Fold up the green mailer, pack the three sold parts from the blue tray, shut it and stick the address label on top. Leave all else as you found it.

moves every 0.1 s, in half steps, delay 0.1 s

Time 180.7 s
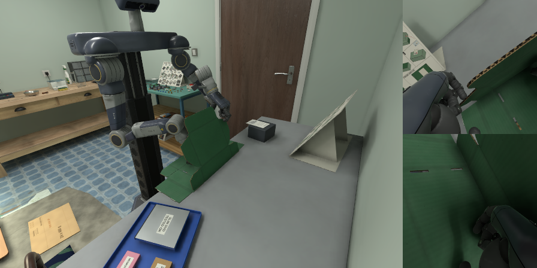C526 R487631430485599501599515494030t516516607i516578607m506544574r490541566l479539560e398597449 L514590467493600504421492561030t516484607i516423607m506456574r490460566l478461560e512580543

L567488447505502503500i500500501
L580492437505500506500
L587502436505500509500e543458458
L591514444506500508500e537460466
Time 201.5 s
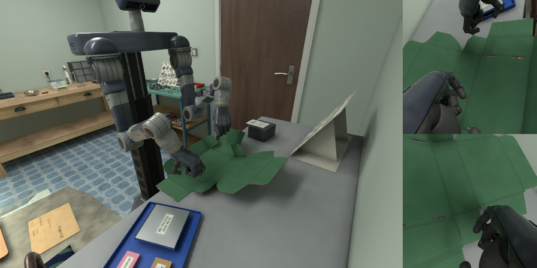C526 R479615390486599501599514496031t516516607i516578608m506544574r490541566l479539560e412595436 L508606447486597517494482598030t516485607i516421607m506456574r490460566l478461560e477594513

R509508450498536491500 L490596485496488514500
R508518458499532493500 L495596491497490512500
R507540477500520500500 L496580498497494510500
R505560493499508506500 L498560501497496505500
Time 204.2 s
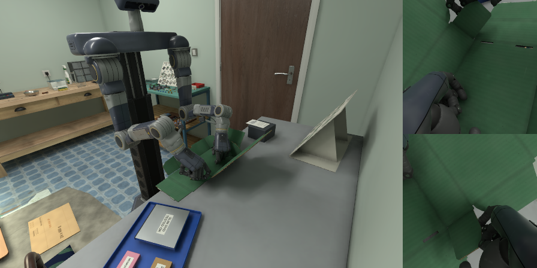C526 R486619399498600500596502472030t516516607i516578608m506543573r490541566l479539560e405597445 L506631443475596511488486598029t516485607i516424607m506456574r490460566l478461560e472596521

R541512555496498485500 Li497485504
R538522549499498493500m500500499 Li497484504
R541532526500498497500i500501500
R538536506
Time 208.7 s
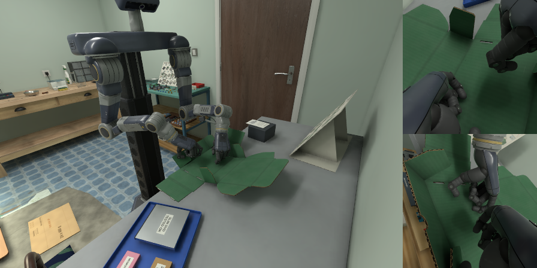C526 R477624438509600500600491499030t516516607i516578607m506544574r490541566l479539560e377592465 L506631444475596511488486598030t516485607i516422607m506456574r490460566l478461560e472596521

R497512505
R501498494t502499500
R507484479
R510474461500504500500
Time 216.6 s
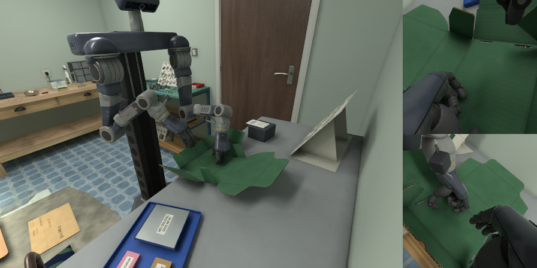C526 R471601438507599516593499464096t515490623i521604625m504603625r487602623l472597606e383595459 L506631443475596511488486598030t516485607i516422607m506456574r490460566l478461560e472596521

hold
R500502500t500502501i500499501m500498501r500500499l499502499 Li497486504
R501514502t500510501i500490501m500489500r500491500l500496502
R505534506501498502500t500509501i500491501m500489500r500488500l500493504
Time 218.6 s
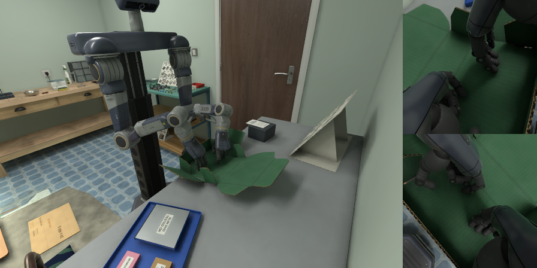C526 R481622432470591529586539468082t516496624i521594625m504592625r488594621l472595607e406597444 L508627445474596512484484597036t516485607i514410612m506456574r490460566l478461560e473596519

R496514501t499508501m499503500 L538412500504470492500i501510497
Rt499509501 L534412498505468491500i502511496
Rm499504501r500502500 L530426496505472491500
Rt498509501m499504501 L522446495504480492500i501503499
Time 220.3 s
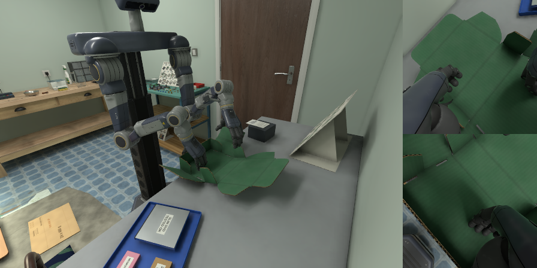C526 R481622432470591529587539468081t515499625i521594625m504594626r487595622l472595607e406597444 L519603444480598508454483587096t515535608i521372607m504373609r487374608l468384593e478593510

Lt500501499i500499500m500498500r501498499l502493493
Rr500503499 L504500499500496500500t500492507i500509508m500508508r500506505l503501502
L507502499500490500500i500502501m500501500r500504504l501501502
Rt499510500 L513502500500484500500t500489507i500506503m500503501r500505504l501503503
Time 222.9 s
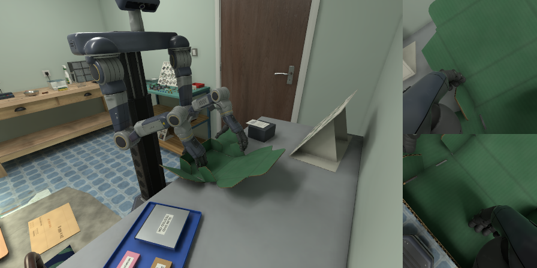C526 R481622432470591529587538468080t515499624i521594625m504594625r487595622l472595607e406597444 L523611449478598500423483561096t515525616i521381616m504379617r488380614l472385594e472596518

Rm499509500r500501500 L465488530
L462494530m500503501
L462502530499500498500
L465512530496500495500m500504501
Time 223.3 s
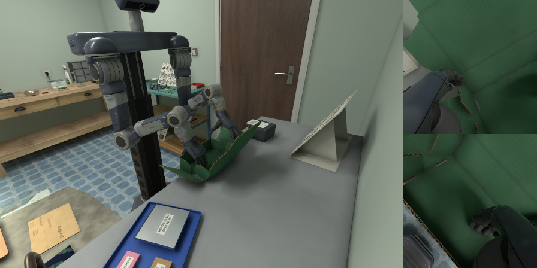C526 R481622432470591529587538468080t515499624i521594625m504594625r487595622l472595607e406597444 L515609456479598499423485561096t515525616i521381616m504378616r488380614l472385594e467597526

L475520523493500491500m500505502
Rt498508501r501500500 L486526511486500483500m499506502
Rm499509500 L494530505481500476500m499506502
L495532504480500475500m499506502
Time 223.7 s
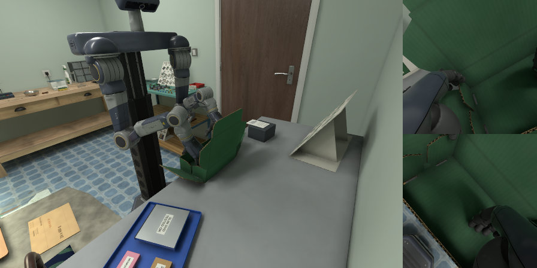C526 R481622432470591529587538468080t515500624i521594625m504594625r488595622l472595607e406597444 L512613459494599488422503562096t515525616i521381616m504379616r488380614l472385594e460596543

L497532502479500473500m499506503
Rr500500499 L500532500480500475500m499507503
Rt499507501 L500526500484500480500
L500522500490500487500
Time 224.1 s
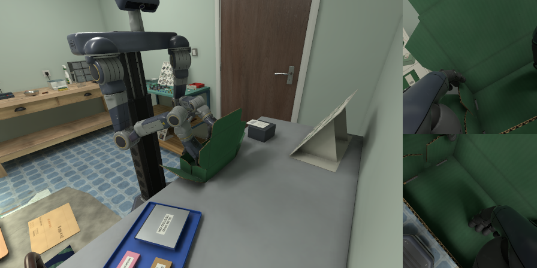C526 R481622432470591529587539468080t515500625i521594625m504595625r488595621l472595607e406597444 L512618458513595472425528560096t515525616i521381616m504380617r488380614l472385594e454591559

Rt499506501r500500501 L502516499493500495500m500506502
hold
Rm500508501
Lm500506502
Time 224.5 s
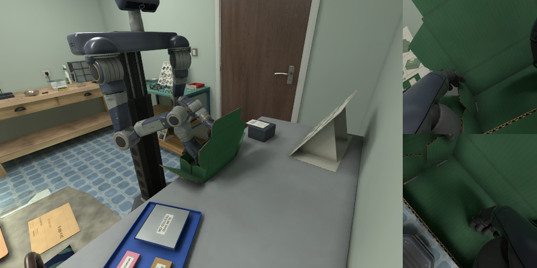C526 R481622432470591529587539468080t515499625i521594625m504595625r488595622l472595607e406597444 L512619458516594469426532559096t515525616i521381616m504380617r488380614l472385594e452590561

R502500499500500500500r499500500
hold
hold
Rm500504500
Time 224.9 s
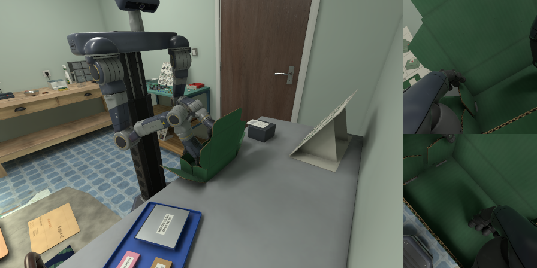C526 R481622432471591529587538468079t514502625i521594625m504599626r487595622l472595607e406597444 L512619458516594469426532559096t515525616i521381616m504381617r488380614l472385594e452590561

Rt501503500m500503500 Lt500500499
R500500500500500500500t501502500m500502500
Rm500501500 L500508500
Rt501500500m500500499
Rm500498499 Lt500501500m500506503
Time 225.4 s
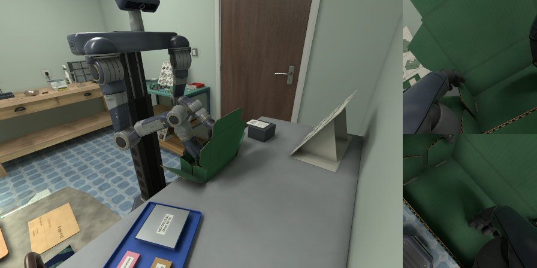C526 R481622431471591529587538468080t514502625i521594625m504599626r487595622l472595607e406597444 L512619458516594469426533559096t516525615i521381616m504381617r488380614l472385594e452590561

Rt501499500m500497500
Rm500496500
R500498500t501499500
Rt501499500 Lt499500500
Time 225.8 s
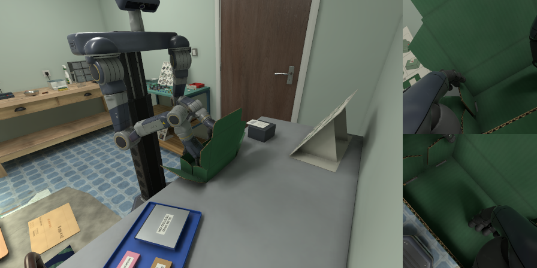C526 R481621431471591529587538468079t515501625i521594625m504595625r487595622l472595607e406597444 L512619458516594469426533559096t516526615i521381616m504380617r488380614l472385594e452590561

Rt500497500i500502500m500501500r500502500l500503499
Rt500496500 L498510501
R498500501 L497512502t499499501
R494498505502500503500t500499500 L495514504m500507502
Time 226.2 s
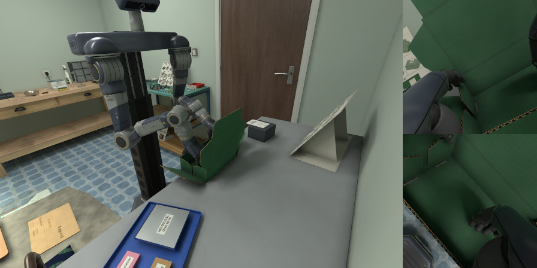C526 R481621431471591529587538468084t515497625i521596625m504596625r487597622l472597606e406597444 L512619458517593469426533559096t515526615i521381616m504380617r488380614l472385594e452589561

R489490506504500505500
R492462503
R496436501499498498500 L498512501t501500500
R497440500494490489500
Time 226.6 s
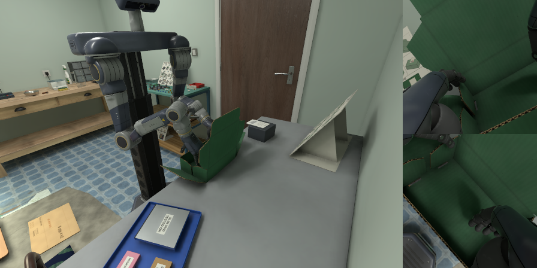C526 R480613432469591530586539469084t515497625i521596625m504596625r487597622l472597606e409596442 L512619458517593468426533558096t514525616i521381616m504380617r488380614l472385594e452589561

R498456497489482480500 Lm499508503
R496464495487476477500
R497464492487476474500
R496464488487476474500
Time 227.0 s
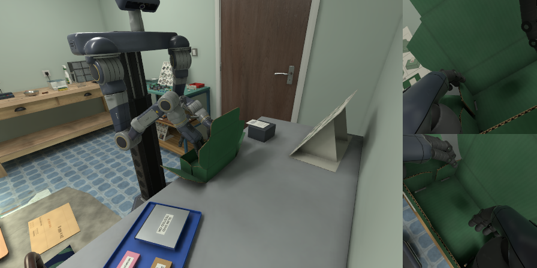C526 R480604430482597517596521481084t515497625i521596625m504596625r487597622l472597606e406597443 L512619458517593468426533559096t515525616i521381616m504380617r488380614l472385594e452589562

R492466483487476474500
R486464473489474476500 Lt501500499
R479462461490474475500 Lm499509503
R474462451491474476500
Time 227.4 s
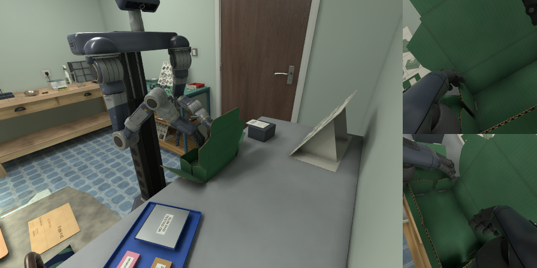C526 R477596424500600506600500499084t515497625i521596625m504596625r487597622l472597606e403597445 L512619458517593468426533559096t516525615i521381616m504380617r488380614l472385594e452589562

R472466448493474478500
R476474457494478482500
R483480472496486488500 Lt501500500m500508504
R492490486498492494500 Lt501501500
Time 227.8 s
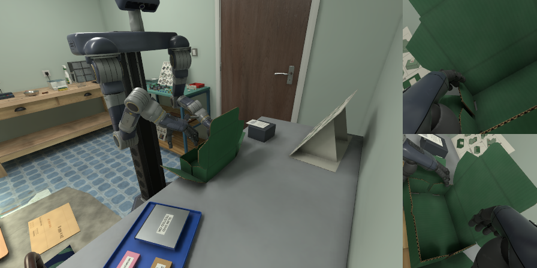C526 R473590415513599502598487516084t515497625i521596625m504596625r487597622l472597606e404597444 L511619458517593468426533558096t516525615i521381616m504381617r488380614l472385594e452589562

hold
hold
Lt498500501
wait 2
R498500501 Lt499499500
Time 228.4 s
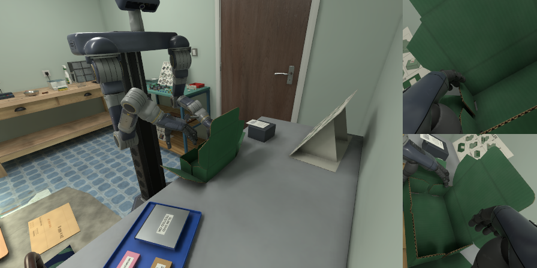C526 R473590414514599502598486517084t515497625i521596625m504596625r487597622l472597606e404597443 L512619458517593468426533558096t514526616i521381616m504381618r488380614l472385594e452589562

Lt499499500
Lm499508503
Lt500500499
Lt501500499m499509502
hold
R498498497500498497500t500507500i500491500m500492500r500492500l500495502
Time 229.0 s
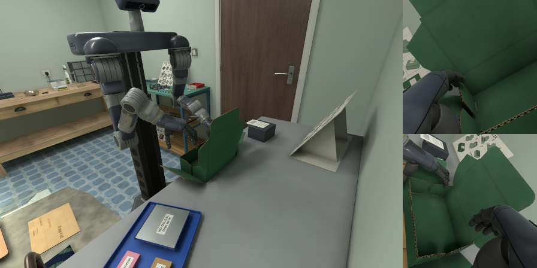C526 R472590414514599502598486517084t515497625i521596625m504596625r487597622l472597606e404597444 L511619458517593468426533558096t515525615i521381616m504381617r488380614l472385594e452589562

R492496486502490493500t500511500i500487500m500488500r500489500l500491503 Lt501501500
R483498475506482488500t500510500i500488500m500488500r500489500 L500512503m500507503
R480496465505478483500t499509499i500488500m500488500r500488500l500489501 Lm500506503
R476498460505474481500t499509500i500488500m500488500r500488500l500486500 L498512501t499500501
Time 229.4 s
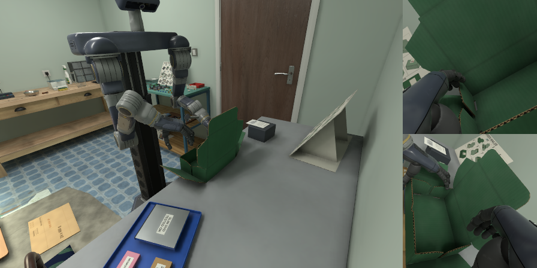C526 R470589410520598506594479526060t516508625i521583625m504583625r487585622l472588609e405597441 L511619459517593468426533558096t516526615i521381616m504382617r488380614l472385594e452589562

R474504457507472479500t500510500i500495500m500495500r500494500l500489500 L498512501
R472508455508474481500t500505500i500499500m500499500r500495500
R472514455509474485500t501506499i500495499m500497499
R475520456508474488500t500502500i500497500m500497500e487490449 Lt499500500
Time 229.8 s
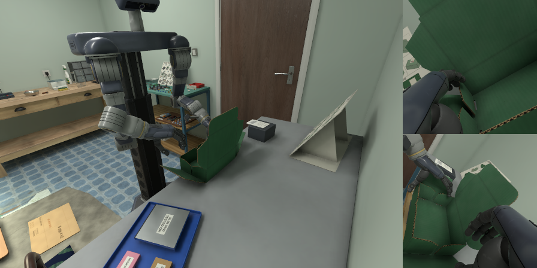C526 R465590401533593517583463542043t515518624i521575625m504576625r487575622l472575609e408595434 L511619459517593468426533558096t515526616i521381616m504381617r488380614l472385594e452589562

R473526453508472488500t500507499i500497500m500498500e458488437
R467532449510472490500t500501500i500501500e445482431 Lt498499500
R467534449511472489500t500507499i500496500m500498500e443472428
R467536449510472487500t500499500i500501500m500499500e444464427
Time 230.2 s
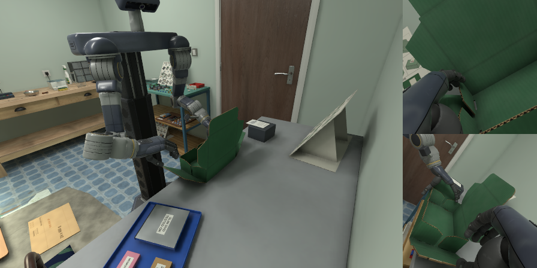C526 R459596391536588531568452556035t515523624i521572625m504573625r487573622l472575609e397591419 L511619458517593468426533558096t513525616i521381616m504380617r488380614l472385594e452589562

R472544455510474487500e455460431 L500512503t501500499
R480552468508478491500m500501500e466460440 Lt502500499
R492566486503488495500e473472463
R500574500e479484483
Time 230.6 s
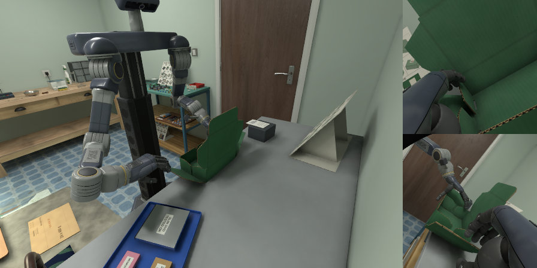C526 R453606382537582544552443563035t515522624i521572625m504572625r487573622l472575609e389583406 L511619458517593468426533558096t515525615i521381616m504380617r488380614l472385594e451589562

R505562506e492494496 Lt501501500
R505542506
R502522506
hold
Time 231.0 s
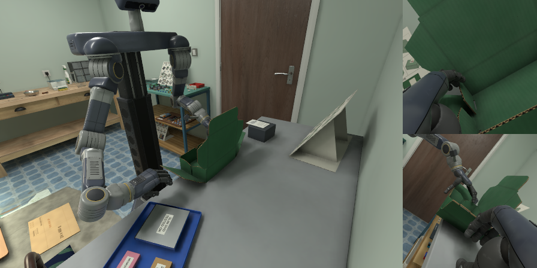C526 R454619383537582544552442563036t515522624i521572625m504572625r487573622l472575609e388582406 L511619458517593468426533559096t516526615i521381616m504380617r488380614l472385594e451589562

Lt499500500
hold
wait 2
R501498502
R501496502
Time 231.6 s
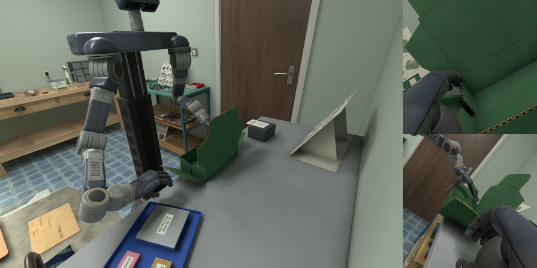C526 R454619383537582544552442563036t515522624i521572625m504572625r487573622l472575609e388582406 L511619458517593468426533559096t515526615i521381616m504380617r488380614l472385594e451589562

hold
Lt499499501
hold
Lm499508503
R508498514
R523494533500502500500
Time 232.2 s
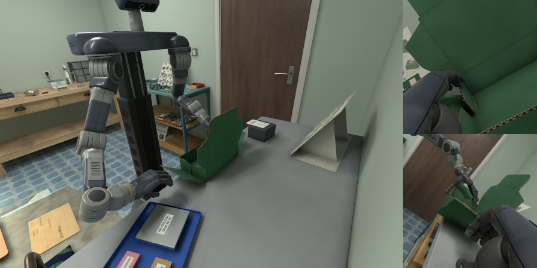C526 R454619383537582544552443563036t515522624i521572625m504572625r487573622l472575609e388583407 L511619458517593468426533559096t514525616i521381616m504380617r488380614l472385594e451589562

R533480545 L501512504t501500500
R538462551 L502512506
R543448555
R545442556e503512520
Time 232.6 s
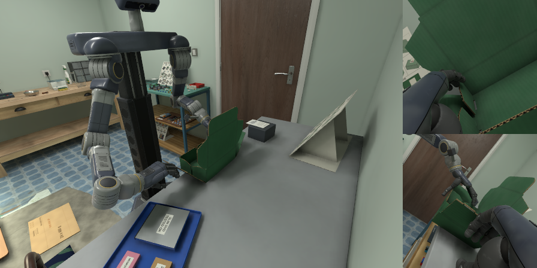C526 R462613393537582544553443563036t515522624i521572625m504572625r487573622l472575609e389587414 L511619459517593468426533559096t515525616i521381616m504380617r488380614l472385594e451589562

R546450558 L502512503
R545466556
R547482557 Lt500500499
R547496557
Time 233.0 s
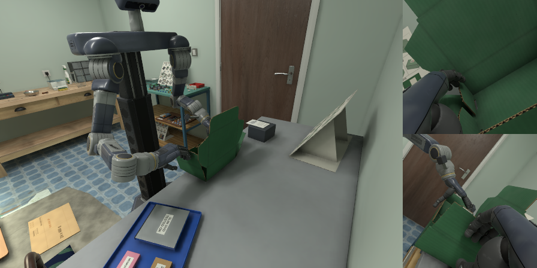C526 R472603406537582544553443563035t515522624i521572625m504572625r487573622l472575609e391590418 L511619459517593468426533558096t515525616i521381616m504381617r488380614l472385594e451589562

R541514549497500502500
R534534542491500507500
R525548531484500512500 Lt501501500
R516552520476500519500m500501501e500500500 L500510503t502501500m500509502
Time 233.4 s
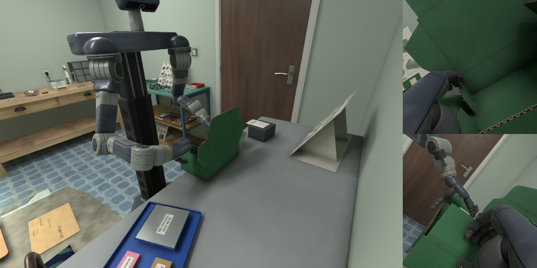C526 R480608415533585540555448566035t515522624i521571625m504572625r487573622l472575609e394592422 L512619459517593468426533558096t515525615i521381616m503380617r488380614l472385594e451589562

R509548511472500522500i500500501
R505538506471500525500 Lt500500501m500509502
R503534508470500526500
R503540508469500525500m500498500 Lt499500500m501508503
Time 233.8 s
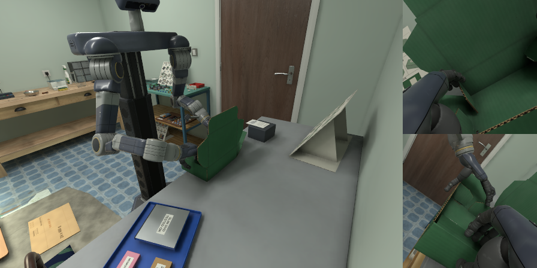C526 R482617417518596522561472574037t515522624i521574626m504574626r487573622l472575609e395591419 L512619459517593468426533559096t516526615i521381616m503381617r488380614l472385594e451589562

R502538503475500520500i500498499 Lm501507503
R500530500481500515500
R500518500489500509500i500498499m500498499
R500506500m500498499 Lt499499500
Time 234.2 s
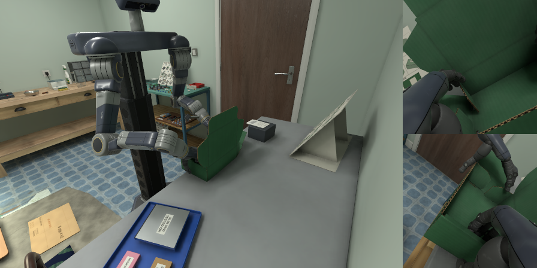C526 R482624418504600505564493577036t515522624i521573625m504573626r487573622l472575609e396590418 L512619459517593468426533558096t516526615i521381616m505381617r488380614l472385594e451589562

Ri500498500 Lm499507503
hold
Lt499500500
Ri500499500r500498500l500498500
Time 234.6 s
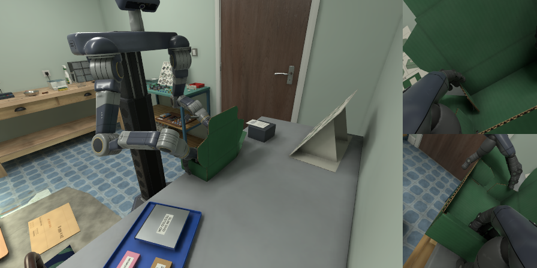C526 R482625418504600504564494577036t515522624i521572625m504572625r487573622l472575609e396590418 L512619459517593468426533558096t515525615i521381616m504381617r488380614l472385594e451589562

Rt500503500i500501500m500500501r500494500l500495500 L500510503
R498502501500498500500l500495500 L501510504m499507503
R498502501500494500500t500503500r500499500l500495500 L502510506
R497500500500492500500t500503500m500500499l501495500 L502510506
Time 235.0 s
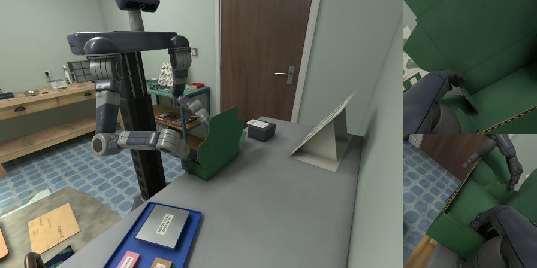C526 R482625418504600504562494578034t515525624i521573625m504573626r487570622l472570609e396590417 L512619460517593468426533559096t515525615i521381616m504381617r488380614l472385594e451589562

R498500501500490500500l501495500 L504510505
R498500501500490500500t500503500l500495500 L504510505
R498500501502490499500l500495500 L502510506
R498500501502490499500t500502500i500500501l500495500 L502510506t501500500
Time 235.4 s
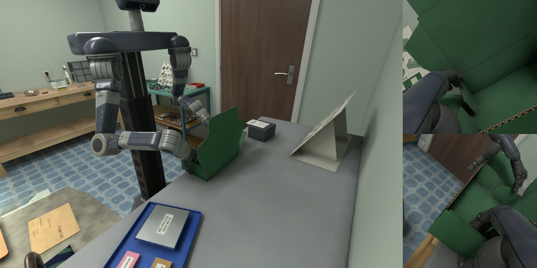C526 R482625418504600505556493583031t516528624i521574625m504573625r487570622l472563609e398589415 L513619460517593468426533559096t515525615i521381616m504381617r488380614l472385594e451588563

R498500501500492500500t499502500i500500501l500501500
R497502500500494500500t499502501i500499500 L501510502
R498500501500496500500t500502500i500499499 Lm498507503
R498500501500496500500t500503500
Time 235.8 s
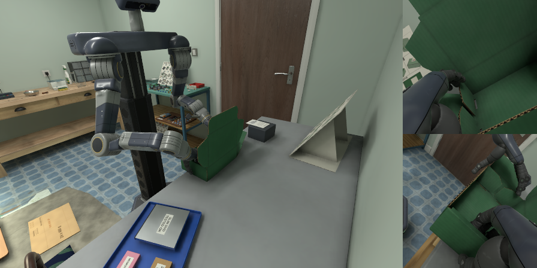C526 R482625418504600506552493585029t515530624i521575626m504573625r487570622l472564609e398588413 L513619461517593468426533559096t516525615i521381616m504381618r488380614l472385594e451588563

Rt500504500 Lt499500500
R499500498
Rt500501499r500499499l500507500 Lm499506502
R497500500t501512495i500491498m500496499r501497499
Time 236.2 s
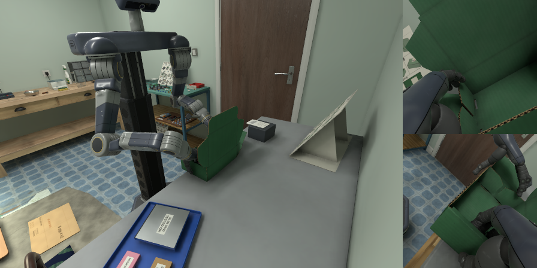C526 R482625418504600506551493586027t515533624i521576625m504573625r487570622l472566609e399588413 L513619461517593468426533559096t515525615i521381616m503381618r488380614l472385594e451588563

Rt503523490i500485497m500493498r501496499 Lm500506502
Rt503527488i499482496m500491498 L500510503
Rr500497499l500499500
R500498500r500496499 Lt500501500
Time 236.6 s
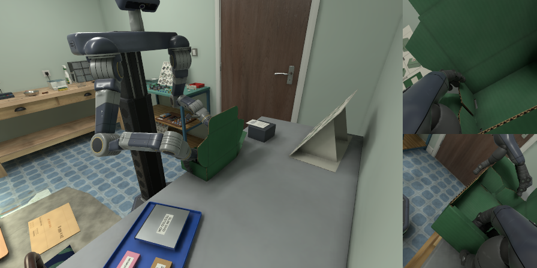C526 R481625417504600506551493586021t516536623i520573625m504571625r488568621l472571609e398588413 L513619461517593468426533559096t515525615i521381616m504380617r488380614l472385594e451588563

Rl500498500
Rt503525489i500484496m501492498
R498500501
hold
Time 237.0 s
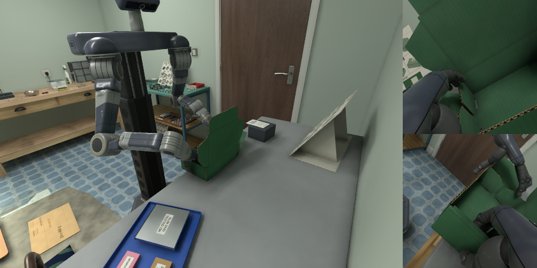C526 R481625417504600506551493586018t515537623i521572625m504569624r488566621l472569609e398588413 L513619461517593469426533559096t515526615i521381616m504380617r488380614l472385594e451588563

hold
Lt501499501
Rt503525489i500485497r500498500l501499500
Lt501499500
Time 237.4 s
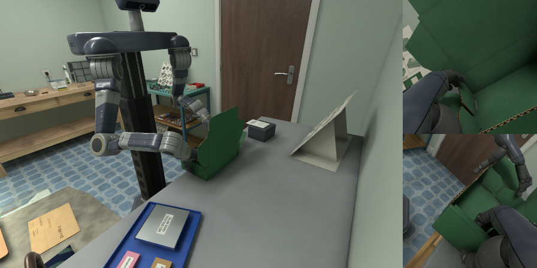C526 R481625417504600506551493586016t515538623i521570625m505568624r488565621l472569609e398588413 L513619461517593469426533559096t515525616i521381616m504380617r488380614l472385594e451588563

Rm500493498r500498500l500498500
Ri499484496r500497499
hold
Lm500507503
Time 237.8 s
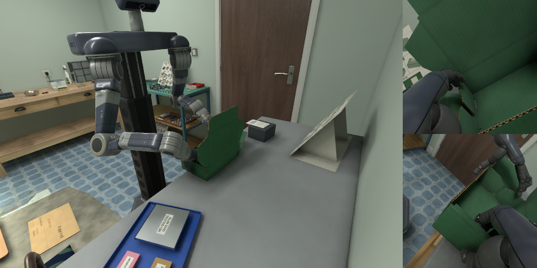C526 R481625417504600506551493586013t515539622i521568625m505566624r488564620l472567609e398588413 L513619461517593469426533559096t516525616i521381616m504380617r488380614l472385594e451588563

Rt503525489m500494498r500498500l500499500
hold
hold
Ri499485496m500494498r500497500l500498500 Lt499501500m499508503
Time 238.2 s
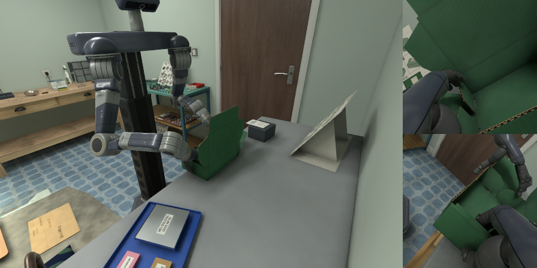C526 R481625417504600506551493586010t515541622i521568625m505565624r488563621l472566609e398588413 L513620461517593469426533559096t516525615i521381616m504380617r488380614l472385594e451588563

hold
hold
Rt504524489m500494499
Lm500509503
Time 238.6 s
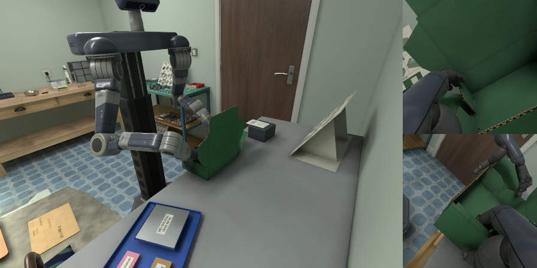C526 R481625417504600506551493586006t514543622i521565624m504563623r488561621l472564609e398588413 L513620461517593469426533559096t514526616i521381616m503380617r488380614l472385594e451588563

Ri500487496r500497499l500499500 Lt501500500
Rt505523489i500486496m500495498l501498500 Lm500509502
Rm500494498 Lm500509502
Rt503521490i499485495 Lm500509502
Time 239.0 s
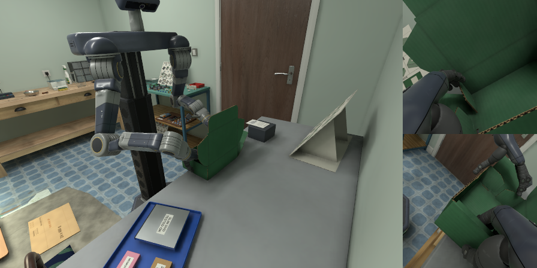C526 R481625417504600506551493586004t516545622i521565625m504562624r487560621l473563609e398588413 L513620461517594469426533559096t515526616i521381616m504381617r488380614l472385594e451588563

hold
Lt501499500
Lm500508503
hold
Rt501511496i500492498m500497499r500499500 Lt500500499
Rt501500500i500499500m500499500r500499500
Rt500499500i500501500m500502500r500502500l500502500
Rt500498500i500503500m500503500r500503500l500503500
Rt500497500i500504500m500504500r500505500l500505500 Lm500508503
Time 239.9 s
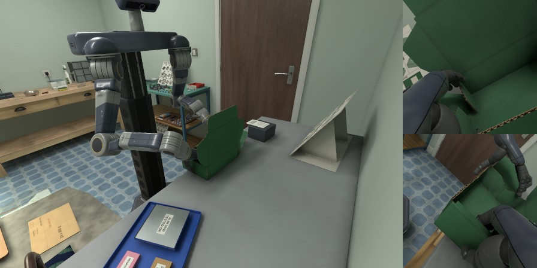C526 R481625417504600506551493586009t516542623i521567625m504564625r487561621l473564609e398588413 L513620461516594469426533559096t515524615i521381616m504381617r488380614l472385594e451588563

Ri500503500m500503500l500504500 Lt501502499
Ri500501500m500500499
Rt500491501i500499500m500499500r500502500l500502500
Rt499489501i500497500m500500501 Lm500507503
